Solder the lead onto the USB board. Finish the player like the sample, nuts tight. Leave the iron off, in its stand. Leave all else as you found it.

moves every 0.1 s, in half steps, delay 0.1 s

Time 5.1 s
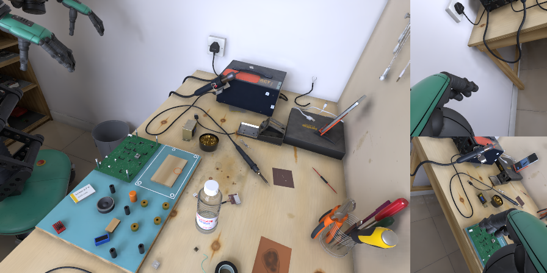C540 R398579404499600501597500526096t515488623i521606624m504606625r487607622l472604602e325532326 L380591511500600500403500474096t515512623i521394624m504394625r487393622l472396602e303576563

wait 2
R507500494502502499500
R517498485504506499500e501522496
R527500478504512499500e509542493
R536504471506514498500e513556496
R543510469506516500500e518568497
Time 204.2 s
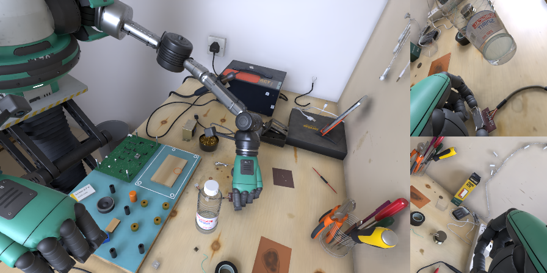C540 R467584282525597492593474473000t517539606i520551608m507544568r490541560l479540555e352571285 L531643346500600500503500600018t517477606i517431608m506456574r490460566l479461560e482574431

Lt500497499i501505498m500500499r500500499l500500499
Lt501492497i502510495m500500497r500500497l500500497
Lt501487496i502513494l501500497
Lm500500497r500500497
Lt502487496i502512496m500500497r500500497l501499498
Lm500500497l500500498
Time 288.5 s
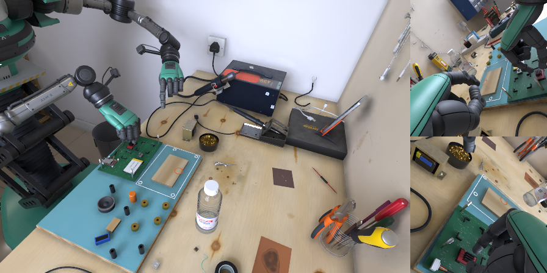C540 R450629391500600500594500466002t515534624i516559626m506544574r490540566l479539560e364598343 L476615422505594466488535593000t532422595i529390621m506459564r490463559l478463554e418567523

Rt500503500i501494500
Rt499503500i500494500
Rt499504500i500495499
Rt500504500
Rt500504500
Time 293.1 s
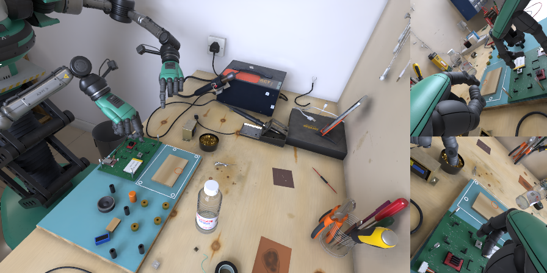C540 R450623389500600500594500466080t515496625i520600626m504582624r490540566l479539560e365597342 L476615422505594466488535593000t532422595i529390621m506459564r490463559l478463554e418567523

Rm502525501
hold
Rt500499500
Rm500501500
hold
hold
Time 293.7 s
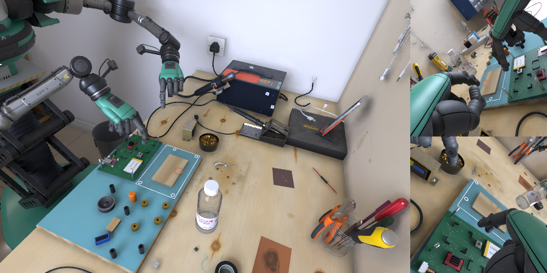C540 R450623389500600500594500466096t515488623i524606624m506607625r490540566l479540560e365597342 L476615422505594466488535593000t532422595i529390621m506459564r490463559l478463554e418567523

R500492477500506500500t500508501i500494501m500496500e498492486
R501488450500514500500t500514501i500489501m500490500
R502488416500524500500t500516501i500486500m500487500
R501496398500530500500t500513500i500489500m500487500
R500498388500534500500t500514500i500488500m500488500
R502498387500534500500t500514500i500487500m500488500
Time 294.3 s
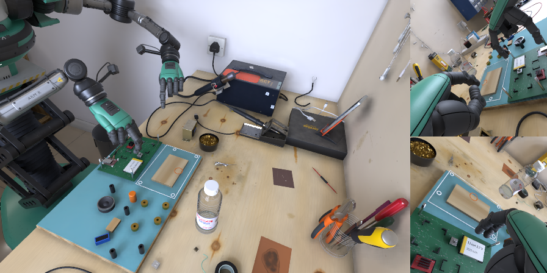C540 R451621371500600500587500450069t515506624i524589625m506591625r490540566l479540560e361595335 L476615422505594466488535593000t532422595i529390621m506459564r490463559l478463554e418567523

R502498387500534500500t500514500i500488500m500488500e481488470
R502500387500534500500t500511500i500488500m500488500e483486469
R499500386498534499500t500503500i500495500m500488500e486486473
R500498388498534499500t500501500i500495500m500495500e490486478
R502496387500532500500t500502500i500497500m500496500
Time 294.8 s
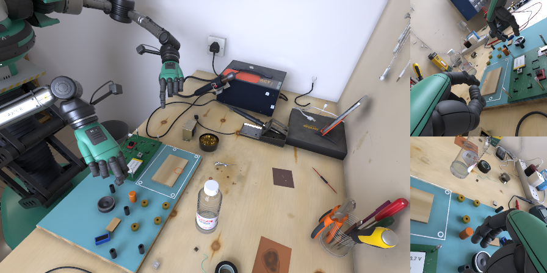C540 R452621343500600500568500427035t515522624i524573625m506572625r490540566l479540560e357592328 L476615422505594466488535593000t532422595i529390621m506459564r490463559l478463554e418567523

R502498387500532500500t500504499m500499499
R501502392500534500500t500501500m500498500
R501508400498532499500t500503500i500498500m500498500
R501522429498522499500t501510498i499494499m500495499r500501498l500500498
R500536463t500502500i500499500m500499500r500501500l500499500
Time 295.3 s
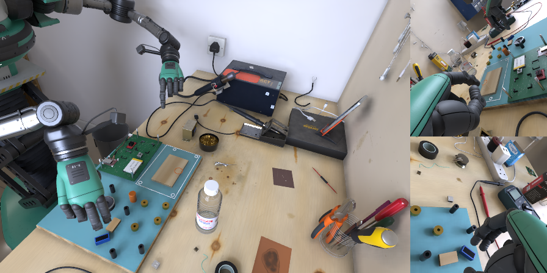C540 R453622316500600500545500411028t515526624i524569625m506569625r490540566l479540560e357589326 L476615422505594466488535593000t532422595i529390621m506459564r490463559l478463554e418567523

R499528488500502500500t499497501i500502500m500501501r500500501
R499512498l500500501
hold
hold
R501514504t500503500i500498500m500497500
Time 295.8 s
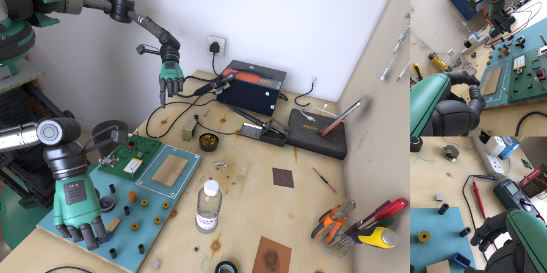C540 R453627313500600500543500410029t515525625i523569625m506569626r490540566l479539560e357590326 L476615422505594466488535593000t532422595i529390621m506459564r490463559l478463554e418567523

R501530504500498500500t500505499i500499500m500498499
R501538504t501512497i500496499m500495498r500500498l500500498
R501534502500498500500t500502500i501500500m500499500r499500500l501500500
R501520502t500505499i500497500m500497500r500500499l500500499
R500508500t501509497i499495499m500495498r500500497l500500498
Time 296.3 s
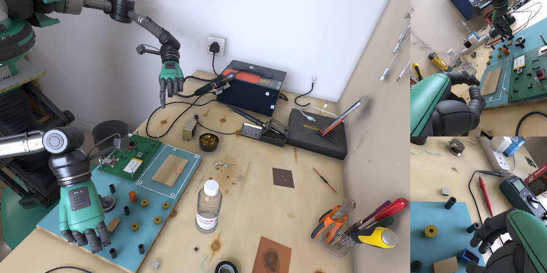C540 R453634313500600500544500410019t515532624i524567625m506565625r490540565l479539559e356592328 L476615422505594466488535593000t532422595i529390621m506459564r490463559l478463554e418567523

Rt500496500i500499500m500501500r500500501l500500501
Rt500492502
Rt499490503r500500502
Rt500499501i500499501m500499501
Rt500506500i500496500m500496500
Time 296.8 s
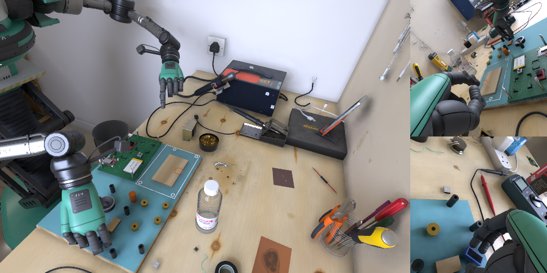C540 R453635313500600500544500410023t515527625i524566625m506566625r490540566l479539560e356592328 L476615422505594466488535593000t532422595i529390621m506459564r490463559l478463554e418567523

Ri500495500
Rt500506500i500494500m500495500
Rt500505500i500495500m500496500
Rt500499500i500499500m500496500
Rt500505498i499498499m500499499l500500499
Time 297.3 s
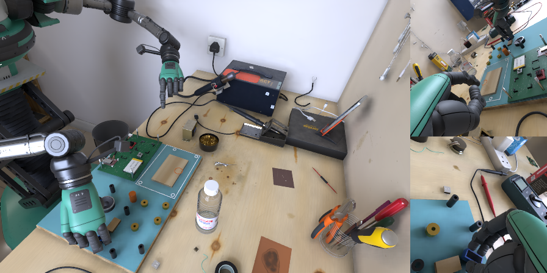C540 R453634313500600500544500410011t515534625i524560626m506560626r490540566l479539560e356592328 L476615422505594466488535593000t532422595i529390621m506459564r490463559l478463554e418567523

Rt501511496i499495498m500497498r500500497l500500497
Rt501516494i499493497m500496497l501500497
Rt501514495m500494497r500500497
Rr500500497l501501498
Rl501501498
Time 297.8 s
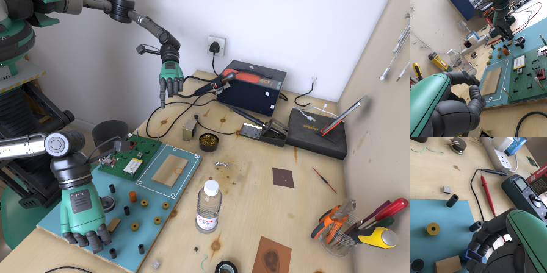C540 R453635313500600500544500410009t515536624i524559625m506561625r490540563l479539557e356592328 L476615422505594466488535593000t532422595i529390621m506459564r490463559l478463554e418567523

Rt502513496r500500497l500500498
R501494502r500500497l500500498
R499470504
R500444515500498500500r500501498l500501498e503482489
R497436540500488500500
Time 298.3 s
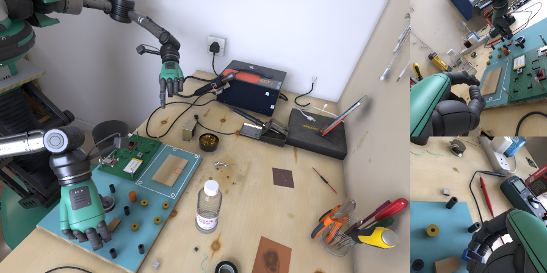C540 R453629315500600500544500410009t515536624i524559625m507561625r490540558l479540553e357591327 L476615422505594466488535593000t532422595i529390621m506459564r490463559l478463554e418567523

R496446569500476500500
R493470595500468500500r500501498l500501498
R495488609500466500500
R495500616501464502500
R495500616501464502500r499502499e506512513
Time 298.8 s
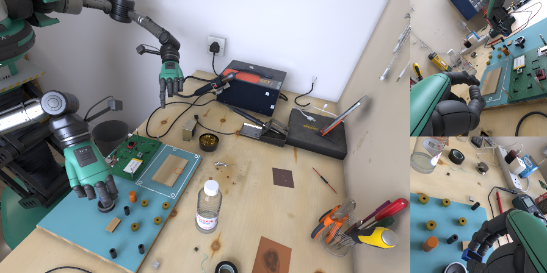C540 R452622338500600500566500425009t515536624i524559625m507561625r490541556l478542551e356593328 L476615422504594466488535593000t532422595i529390621m506459564r490463559l478463554e418567523

R495502616501464502500e508510514
R495502616500464500500e512510520
R495500616500464500500
R492502614500464500500
R494510605502466501500
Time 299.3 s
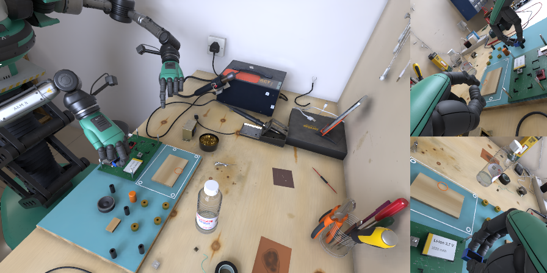C540 R450622367500600499586499449009t515536624i524559625m507561625r490543556l478542551e359596333 L476615422505594466488535593000t532422595i529390621m506459564r490463559l478463554e418567523

R496522590502470501500
R498536559500480500500
R497544528
R498532507
hold
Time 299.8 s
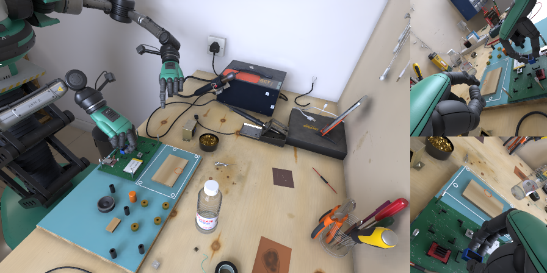C540 R449629381500600499593500462009t515536624i524559625m507561625r490543556l478542551e360599338 L476615422505594466488535593000t532422595i529390621m506459564r490463559l478463554e418567523

hold
hold
R501504498502498499500
R501510498500496500500
hold
R500504500500498500500
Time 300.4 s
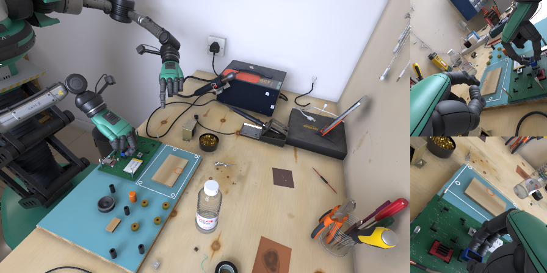C540 R449631380500600500593500463009t515536624i524559625m507561625r490543556l478542551e358599338 L476615422505594466488535593000t532422595i529390621m506459564r490463559l478463554e418567523

R500500500
hold
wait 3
R500502500
R500504500e501496496
R500506500
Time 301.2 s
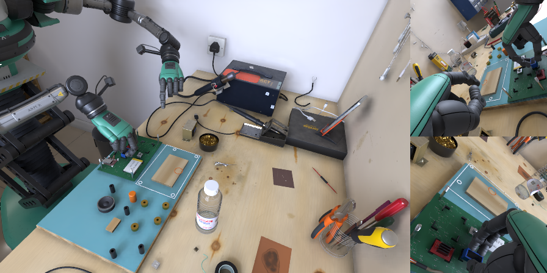C540 R449632380500600500593500464009t515536624i524559625m507561625r490543556l478542551e358599337 L476615422505594466488535593000t532422595i529390621m506459564r490463559l478463554e418567523

R500506500
R500506500
Rt503513496m499493497
R500500500
hold
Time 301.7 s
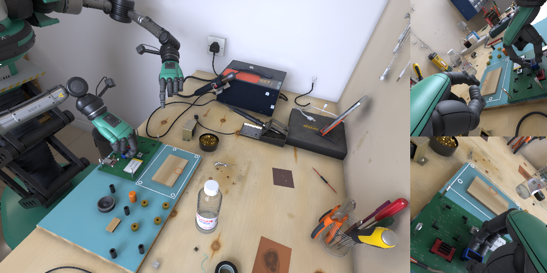C540 R449633380500600500593499464009t516535624i524559625m506560624r490543556l478542551e358599337 L476615422505594466488535593000t532422595i529390621m506459564r490463559l478463554e418567523

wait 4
Ri498494498m500494498
Rt501506498i499497499m500497499
R498500501t500499500i501500500m499500500
Ri501501500m500501500
Rt500499500i500502500m500502500
Rt500498500i500502500m500502500
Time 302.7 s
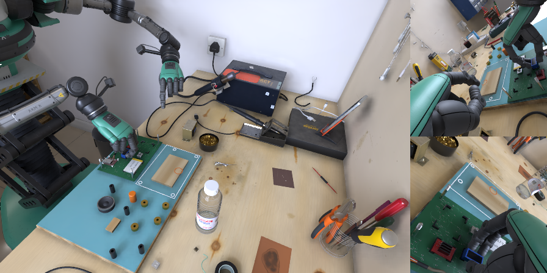C540 R449632380500600500593500464013t515534624i525561625m506562625r490543556l478542551e358599337 L476615422505594466488535593000t532422595i529390621m506459564r490463559l478463554e418567523

Rt500497500i500503500m500503500
Ri500502500
Rt500497500m500501500r500499502l500499501
Ri499501500r500498506l501498505
Rr500499505l500499504
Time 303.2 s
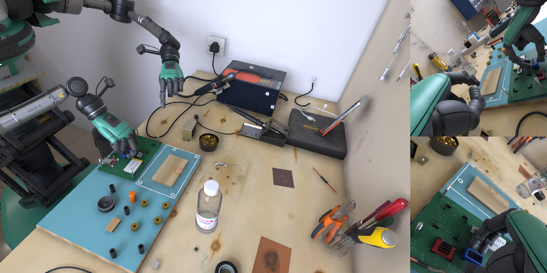C540 R449633380500600500593500464019t515530624i524564625m506564625r490542558l478541552e358599337 L476615422505594466488535593000t532422595i529390621m506459564r490463559l478463554e418567523

Rr500499503l501499506
Rr500498504
Ri500501500m500501500r500499505l501499504
R500490500t500504500i500496500m500496500
R500476500i500496500
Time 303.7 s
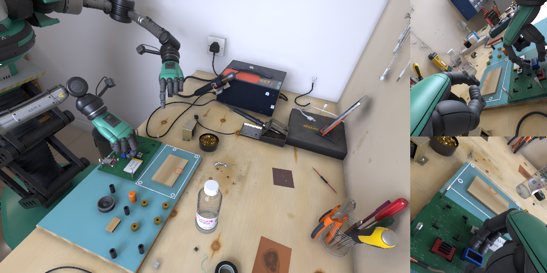C540 R449632380500600500593500464019t515530624i524564625m506564625r490540565l479539559e358599337 L476615422505594466488535593000t532422595i529390621m506459564r490463559l478463554e418567523

R500474500501500502500t500504500
R500484500t500504500i500496500m500496500
R500496500i500496500
Rt500504500i500496500m500496500
Rt500504500i500496500m500496500
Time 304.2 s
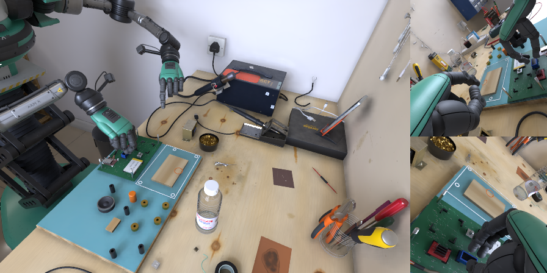C540 R449629380499600500593501464007t515536624i524558625m506558625r490540566l479539560e359598337 L476615422505594466488535593000t532422595i529390621m506459564r490463559l478463554e418567523

Rt500504500i500496500m500496500
Rt500504500i500496500m500496500
R500502500t500504500i500495500m500496500
R500506500t499500500i500499500m501500500
R500508500t500506498i499497499m500497499r500500499l500500499
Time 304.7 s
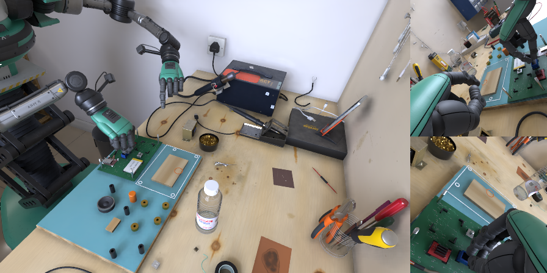C540 R449629380499600500593501464000t515541624i524552626m506552625r490540566l479539560e359598337 L476615422505594466488535593000t532422595i529390621m506459564r490463559l478463554e418567523

R498510501t501514495i498493497m500494497r500500497l500500497
R500510500t502521491i497490496m499490495l501500497
R500510500t501511496i499494498m499495498r500500497l501501497
R498514499i499495498r500500497l501501497
R498518499t502517492i498492496m499493496
